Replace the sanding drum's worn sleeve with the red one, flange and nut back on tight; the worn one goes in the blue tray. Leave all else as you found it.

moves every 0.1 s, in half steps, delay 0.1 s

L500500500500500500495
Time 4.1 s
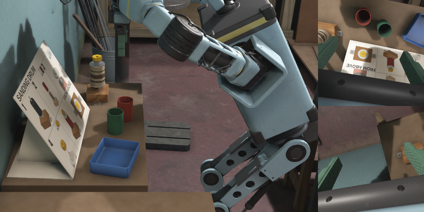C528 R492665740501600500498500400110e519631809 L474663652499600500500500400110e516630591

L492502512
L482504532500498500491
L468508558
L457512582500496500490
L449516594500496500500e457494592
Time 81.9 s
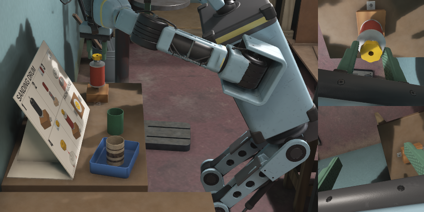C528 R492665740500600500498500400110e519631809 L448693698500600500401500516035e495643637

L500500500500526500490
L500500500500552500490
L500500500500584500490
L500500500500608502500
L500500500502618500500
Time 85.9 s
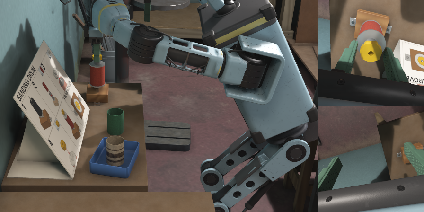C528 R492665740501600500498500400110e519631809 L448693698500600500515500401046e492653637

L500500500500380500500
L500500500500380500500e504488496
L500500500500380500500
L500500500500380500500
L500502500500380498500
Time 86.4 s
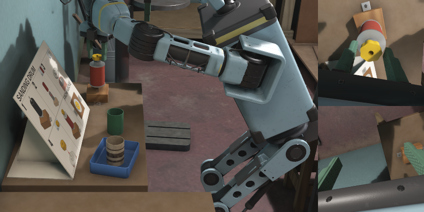C528 R492665740500600500498500400110e519631809 L448693698500600500595500470046e493651636

L500500500500382500500
L500500500500382500500
L500500500500380500500
L500500500500380500500
L500498500500380500500
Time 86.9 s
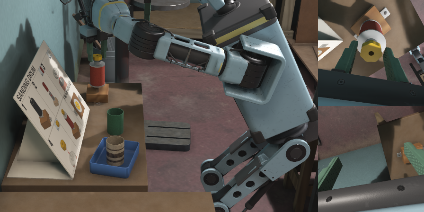C528 R492665740501600500498500400110e519631809 L448693698500600500569500572046e493650636

L500498500500380500500e502484504
L500500500498380498500
L500500500500380498500
L500500500500380500500
L500500500498380500500
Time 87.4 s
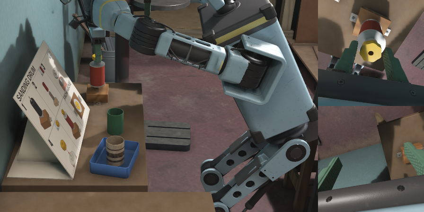C528 R492665740501600500498500400110e519631809 L448693698500600501466500594046e494647637

L500500500498382500500
L500500500500386500500
L500500500500404500500e506484500
L500500500500430500460
L500500500500464500460
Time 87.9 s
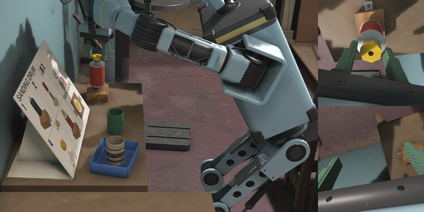C528 R492665740500600500498500400110e519631809 L448693698500600500403500524043e495643637

L500500500500494500464
L500500500500524500500
L500500500500552500500
L500500500500584500500
L500500500500608500500
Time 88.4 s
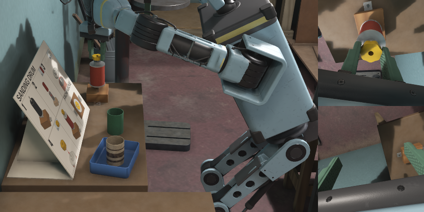C528 R492665740501600500498500400110e519631809 L448693698500600500408500540034e495643637

L500500500500618500500
L500500500502618500500
L500500500502618500500
L500500500500620500500
L500500500502620500500
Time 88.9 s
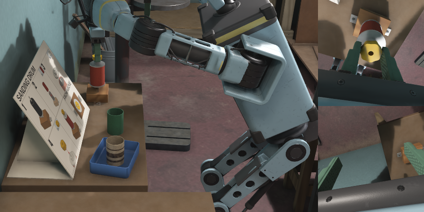C528 R492665740501600500498500400110e519631809 L448693698500600500492500600034e494647637

L500500500502620500500
L500500500502620500500
L500500500502620500500
L500500500502620500500e500504496
L500500500502620500500
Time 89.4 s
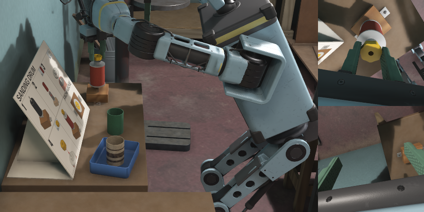C528 R492665740500600500498500400110e519631809 L448693698500600500586500551034e493650637

L500500500502620500500
L500500500502620500500
L500500500502620500500
L500502500500620500500
L500502500500620500500
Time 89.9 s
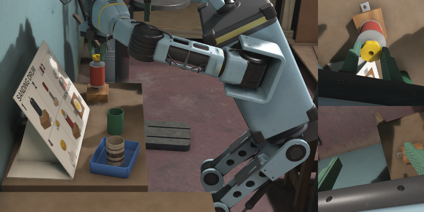C528 R492665740501600500498500400110e519631809 L448693698500600500584500446034e493652636

L500502500500620500500
L500502500500620500500
L500502500502620500500
L500502500502620500500
L500502500502616500500
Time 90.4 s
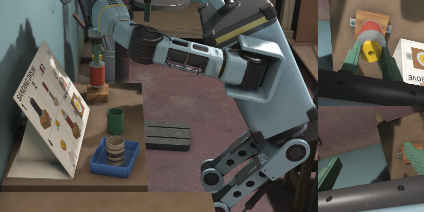C528 R492665740500600500498500400110e519631809 L448693698500600500489500401034e492654637

L500502500502596500500
L500500500502570500500
L500500500502538500500
hold
hold
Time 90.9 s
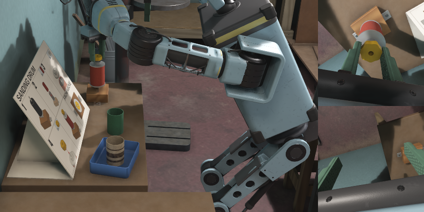C528 R492665740501600500498500400110e519631809 L448693698500600500431500428034e492655637

L500500500500498500512
L500500500500494500500
L500500500502474500500e500494498
L500500500502448500500
L500500500500416500500
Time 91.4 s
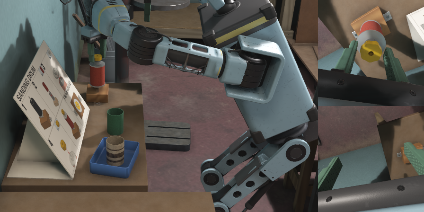C528 R492665740501600500498500400110e519631809 L448693698500600500442500419046e492654636

L500500502500392498500
L500500502500382498500
L500500500500380500500
L500500500498380500500
L500500500500380500500
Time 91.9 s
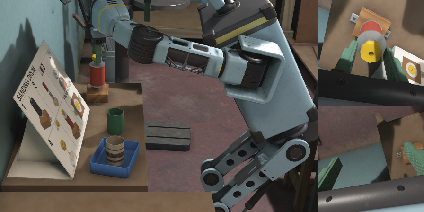C528 R492665740500600500498500400110e519631809 L448693698500600500538500407046e492653636

L500500500500380500500e502490498
L500500498500380500500
L500500500500380500500
L500500500500380500500
L500500500500380498500
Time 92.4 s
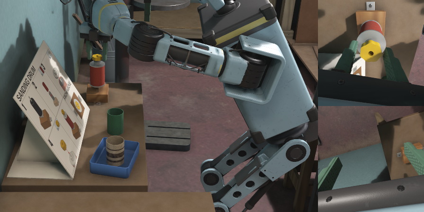C528 R492665740500600500498500400110e519631809 L448693698500600500600500493046e493651636

L500500500500380498500
L500500500498380500500
L500500500498380500500e506484498
L500500500500380500500
L500498500500380500500
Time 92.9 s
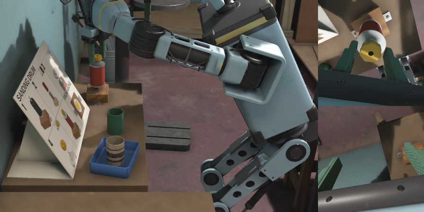C528 R492665740500600500498500400110e519631809 L448693698500600500551500586046e493649636

L500500500500380498500
L500500500500380500500
L500500500498380500500
L500500500498380500500
L500500500500380500500
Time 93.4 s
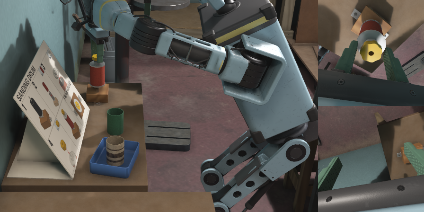C528 R492665740501600500498500400110e519631809 L448693698500600500445500584046e494646636

L500500500500384500500
L500500498500404498500
L500498500500430500460e504486504
L500500500500462500460
L500500502500492500460
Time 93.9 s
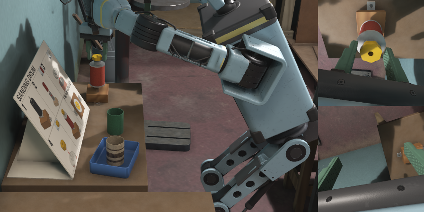C528 R492665740501600500498500400110e519631809 L448693698500600500401500513039e495643637

L500500500500524500465
L500500500500554500500
L500500500500584500500
L500502500500608500500
L500502500500618500500
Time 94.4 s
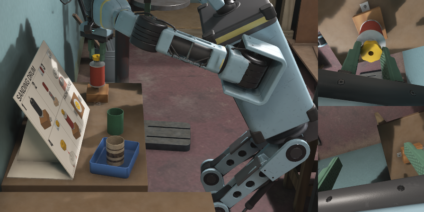C528 R492665740500600500498500400110e519631809 L448693698500600500417500555034e495644637

L500502500500620500500
L500502500502620500500
L500502500502620500500
L500502500502620500500
L500502500502620500500
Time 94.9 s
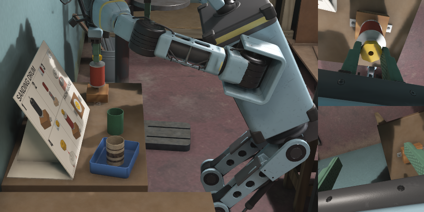C528 R492665740500600500498500400110e519631809 L448693698500600500513500599034e493648637

L500502500502620500500
L500502500502620500500e500502496
L500502500502622500500
L500502500502622500500
L500502500502620500500
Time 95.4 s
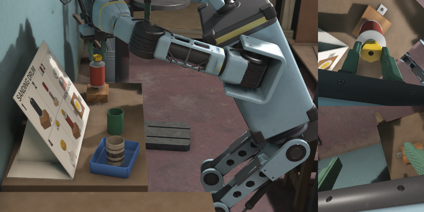C528 R492665740500600500498500400110e519631809 L448693698499600500595501532034e493649636

L500502500502620500500
L500502500500620500500
L500502500500620500500
L500502500500620500500
L500502500500620500500
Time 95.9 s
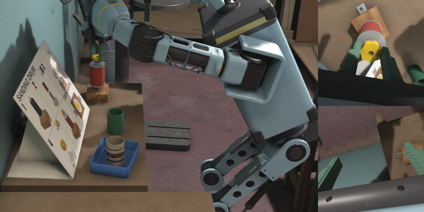C528 R492665740500600500498500400110e519631809 L448693698500600500571500429034e492652636

L500502500500620500500
L500502500500622500500
L500502500500622500500
L500502500502616500500
L500502500502596500500
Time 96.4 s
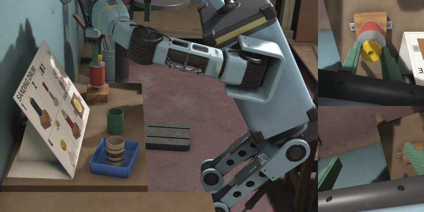C528 R492665740500600500498500400110e519631809 L448693698500600500468500405034e492654637

L500502500502570500500
L500502500502538500500
hold
hold
L500502500500500500512
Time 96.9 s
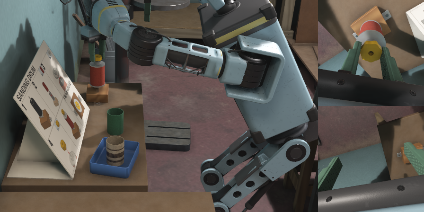C528 R492665740500600500498500400110e519631809 L448693698500600500431500427034e492655636

L500502500500494500500
L500502500500474498500
L500502500500452498500
L500502500500424500500e502490498
L500500500500404500500
L500498500500396500500
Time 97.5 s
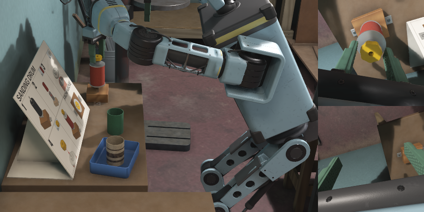C528 R492665740501600500498500400110e519631809 L448694698500600500459500409046e492654637

L500498502500394500500
L500500500500394500500
L500500500500394500500
L500500500500394500500
L500500500500394500500
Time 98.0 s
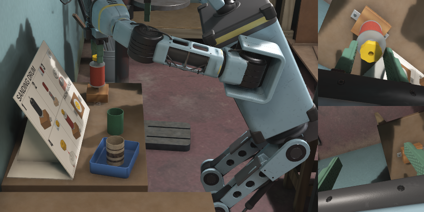C528 R492665740501600500498500400110e519631809 L448694698500600500553500415046e492653636

L500500500500394500500
L500500500500394500500
L500500500500396500500
L500500500500396500500
L500500500500394500500e502486502
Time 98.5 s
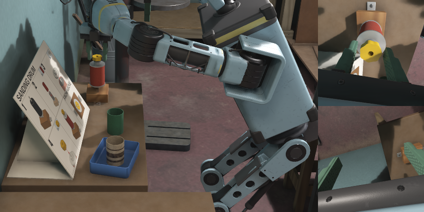C528 R492665740501600500498500400110e519631809 L448694698500600500600500496046e493652636

L500500500500394498500
L500498500500394498500
L500498500500394500500
L500500500498394500500
L500502500498394500500
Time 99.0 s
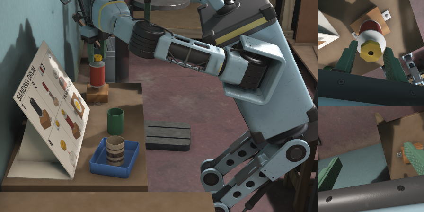C528 R492665740500600500498500400110e519631809 L448693698500600501559500581046e493649636

L500500500500394500500
L500500500500394500500
L500500498500394500500
L500500500500398500500
L500500500500416498500
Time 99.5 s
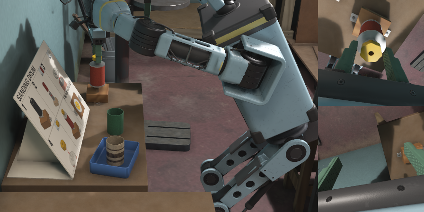C528 R492665740501600500498500400110e519631809 L448694698500600500465500594046e494647636

L500500500500438498460
L500500500500466500460
L500500500500490500462
hold
L500500500500506500500
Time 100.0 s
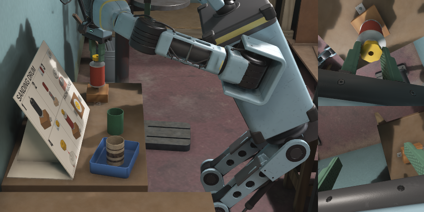C528 R492665740501600500498500400110e519631809 L448694698500600500426500567034e494646636

L500500500500526500500
L500500500500550500500
L500500500500576500500
L500500500500598500500e500502500
L500500500500608502500
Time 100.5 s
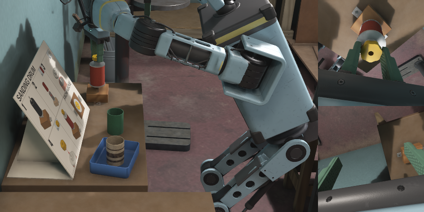C528 R492665740501600500498500400110e519631809 L448694698500600500453500588034e494647636

L500500500500610502500
L500500500502610500500
L500500500502610500500
L500500500502610500500
L500500500502612500500
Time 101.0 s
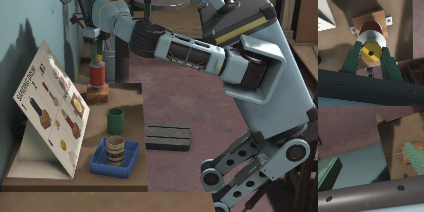C528 R492665740501600500498500400110e519631809 L448694698500600500550500587034e493649636

L500500500502612500500
L500500500502610500500
L500500500502610500500
L500500500502610500500
L500500500500610500500
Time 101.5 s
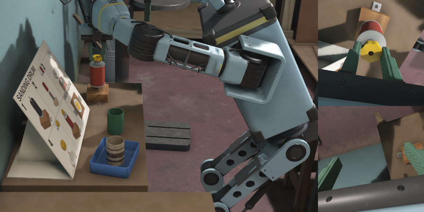C528 R492665740500600500498500400110e519631809 L448694698500600500600500502034e493652636

L500500500500610500500
L500500500500610500500
L500500500500610500500
L500500500502598500500e500500498
L500500500502584500500
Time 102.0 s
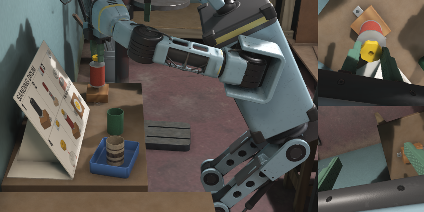C528 R492665740500600500498500400110e519631809 L448694698500600500554500416034e492653637

L500500500500570500500
L500500500500558500500
L500500500502546500500
L500500500502540500500
L500500500502534500500
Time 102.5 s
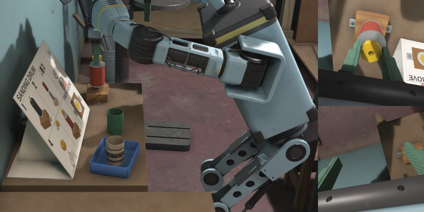C528 R492665740501600500498500400110e519631809 L448694698500600500496500400034e492654637

L500500500502530500500
L500500500502526500500
L500500500502522500500
L500500500500514500500
hold
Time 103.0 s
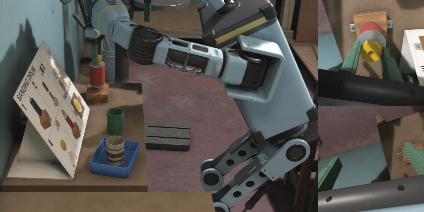C528 R492665740501600500498500400110e519631809 L448694698500600500472500404034e492654636

hold
L500500500500502500510
L500500500500502500508
hold
L502500500500502500500
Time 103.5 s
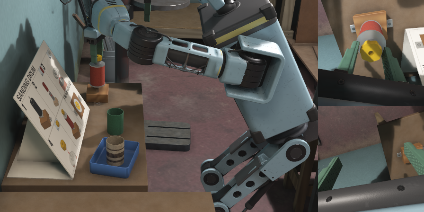C528 R492665740501600500498500400110e519631809 L448694698500600500470500405043e492654636

L500500500500500500500
L500500500500488500500
L500500500500476500500
L500500500500470500500
L500500500500470500500
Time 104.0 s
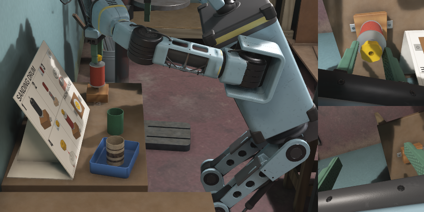C528 R492665740501600500498500400110e519631809 L448694698500600500477500403042e492654636

L500500500500480500500
hold
hold
L500500500500500500460
L500500500500500500460
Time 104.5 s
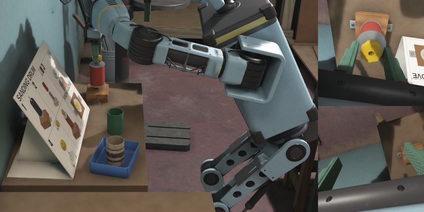C528 R492665740501600500498500400110e519631809 L448694698500600500492500400042e492654636

L500500500500500500463
hold
L500500500500502500500
L500500500500506500500
L500500500500512500500
L500500500500516500500
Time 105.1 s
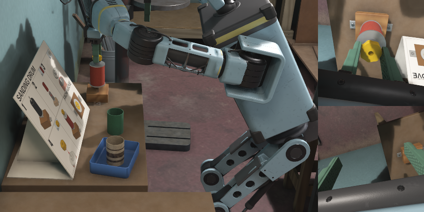C528 R492665740501600500498500400110e519631809 L448694698500600500490500400034e492654636

L500500500500518500500
L500500500500518500500
L500500500500516500500
L502500500500516500500
L502500500500518500500
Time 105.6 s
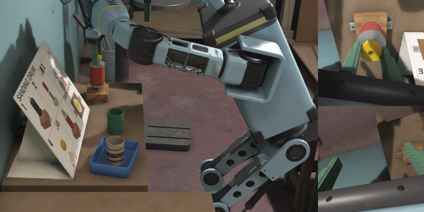C528 R492665740501600500498500400110e519631809 L448694698500600500479500402034e492654637

L500500500500518500500
L500500500500518500500
hold
hold
L500500500500506500518
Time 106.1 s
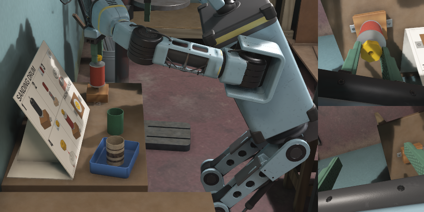C528 R492665740501600500498500400110e519631809 L448694698500600500469500405034e492654637

hold
hold
hold
L500496500
L500476500
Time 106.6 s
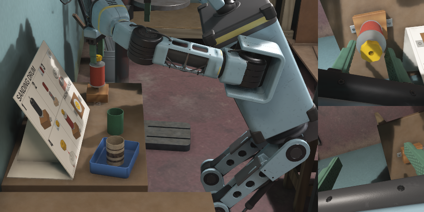C528 R492665740501600500498500400110e519631809 L448694698500600500467500406052e492654637

L502450500
L506426500
L514414500500500500515e514448512
L526412500e522434502
L540420500500500500517e524434492
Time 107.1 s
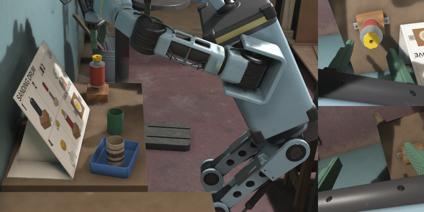C528 R492665740501600500498500400110e519631809 L451677698500600500467500406065e494646639

L544440498e518452486
L542462498500500498504
L530490500
L516510500
L506512500
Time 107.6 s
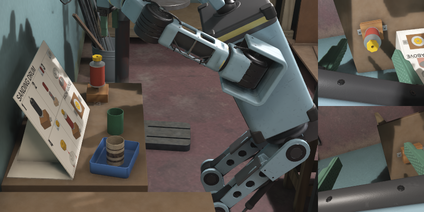C528 R492665740500600500498500400110e519631809 L460666698500600500467500406080e498636636

L502504500
hold
hold
hold
hold
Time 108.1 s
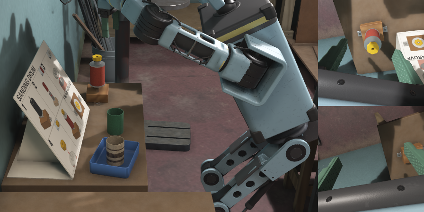C528 R492665740501600500498500400110e519631809 L461667698500600500467500406080e498636635

hold
hold
hold
hold
hold
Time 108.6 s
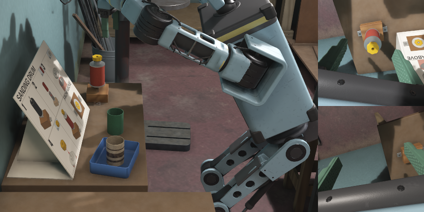C528 R492665740501600500498500400110e519631809 L461667698500600500467500406080e498636635

done
